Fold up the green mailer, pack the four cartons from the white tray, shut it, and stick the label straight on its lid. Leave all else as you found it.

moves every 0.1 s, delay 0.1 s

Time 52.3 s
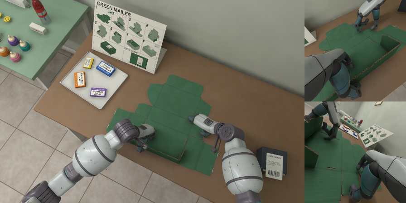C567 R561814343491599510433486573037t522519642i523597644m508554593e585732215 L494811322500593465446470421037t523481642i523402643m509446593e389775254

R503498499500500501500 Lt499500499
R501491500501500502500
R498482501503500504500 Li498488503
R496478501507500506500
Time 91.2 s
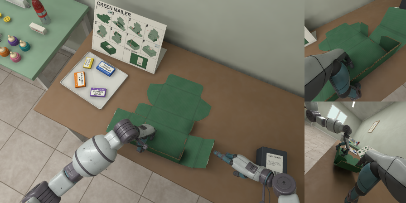C567 R586787293472593524431463562079t521492653i521627654m508554593e610713162 L494811323500594465446471421037t522482642i523403644m509446593e388775254

R467473505488516493500t500510499i500490500
R467482505488517496500t500509500i500490500
R466489507487518499500t500510500i500490500e505482513 Li500487503
R465493509487519501500t500511500i500490500
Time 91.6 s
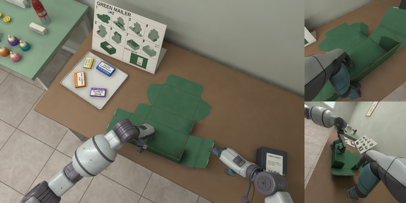C567 R573774294487599511446484583056t522507653i521612655m508554593e615698162 L494811322500594465446470421037t522482642i523403644m509446593e389775254

R461497510486520503500t500510500i500490500
R461497510486521503500t500503500i500490500 Lt500499499
R459497511486522502500t500502500i500495500
R458498510485523502500t500498500i500499500 Li499487502
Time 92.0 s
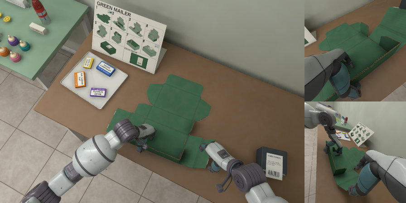C567 R557772296485599496471500596040t522517653i521600655m508554593e614699172 L494811322500594465446470421037t522481642i523403644m509446593e389775254

R456497511484523502500t500506500i501495500m500500499
R456497511484524502500t499500500i500499500m500501500e489509545
R457501511485522502500t500502500i500497500m501500500 L499514496
R461508511487519502500t500499500i500501500m500500501
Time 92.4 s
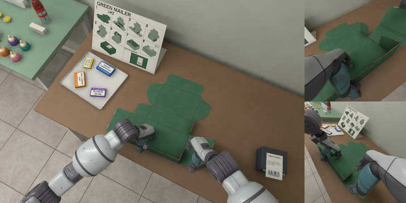C567 R539771299479596481503520598037t521519653i522597655m508555593e610703188 L494811322500594465446470421036t523481641i523402643m509446593e389775254

R466520511490513502500 Li499488503
R474532513i500501500
R479542513498502500500 Lt499501501
R482545513e485522517
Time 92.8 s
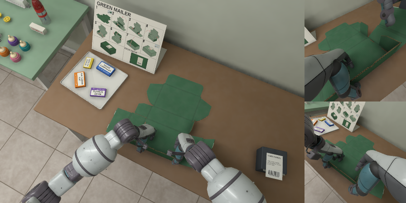C567 R526779303474593474517531593037t522518653i522597655m508554593e603711200 L494811322500593465446470421037t522481641i523402643m509446593e389775254

R486544511e487519513
R494541508
R500540506
R503537506 Lt500499500i499489504
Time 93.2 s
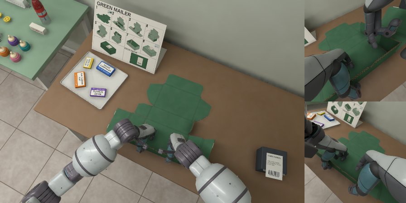C567 R521796306474593473518532593037t522518653i522597655m508554593e598719204 L494811322500593464446470421038t522482642i523402643m509446593e389775254

R504534507
R504530507
R503525507e494508503
R502522504e496506502
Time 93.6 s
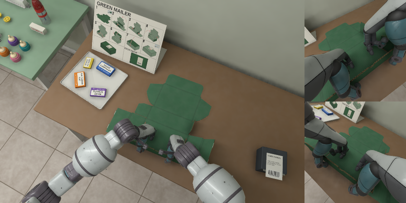C567 R522808308474593474517532593037t522518653i522597655m508554593e595724205 L494811322500594465446470421037t522482642i523402644m509446593e388775254

R502517502
hold
Ri499505500 L500516496
Rt499503500 L500516497
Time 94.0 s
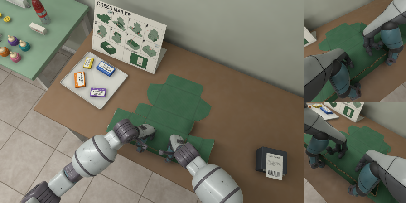C567 R523811310474594476518529594037t522516653i522593654m508554593e595724205 L494811322500594465446471421037t522481642i522402644m509446593e389775254

Ri499507501
Lt501500500i500489503
R501513499t500504500i499508502 L500515496
R501515499i499509501 L500514496t501500499i500489502
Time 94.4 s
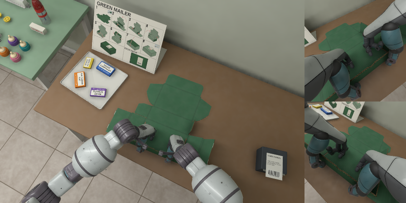C567 R523811310475594477518528594036t521517653i522593654m508554593e595724205 L494811322501594465446471421037t522481642i523402644m509446593e389775254

R501516498t500504500i499510501
R501516498i499512501 L500514497
R501516498i498513501
Rt499505500i498514501 Li500491503
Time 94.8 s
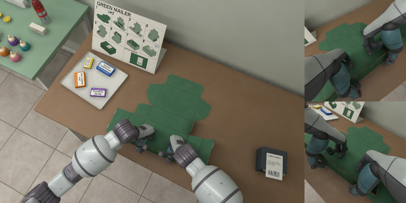C567 R523811310475594478518527595036t521517653i522592654m508554593e595725205 L494811322500594465446471421038t523481641i522401643m509446593e389775254

Ri498515501
Rt500505500i498516501 Li500492503
Ri498517501
R501517498i498518501 L499507497
L496494496495501503500t500500501
Ri498519501 L493478496496501502500i500494503
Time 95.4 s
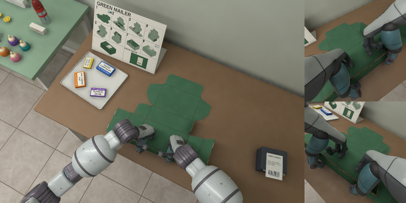C567 R523811310475594478518527595034t521519653i522593654m508554593e595725205 L493810321499593463446469422040t523481642i522395645m509446593e388775254

Ri498520501 L490462500500501499500i500499501
Ri498522501 L487451503504501496500i500507499
Rt500503500i498523501 L484448503506501495500i500508498
Ri498524500 L483458502508504493500i500507498
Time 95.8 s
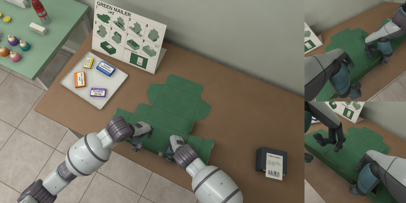C567 R523811310475594478518527595034t521519653i522593655m508554593e595725204 L489794320502594467445474421039t523481642i522398646m509446593e384774256

R501519499 L484477502511510490500
Ri498525499 L485497501512516489500
R501519498i498527499 L485504502513518488500
Ri498528499 L485504503513518488500
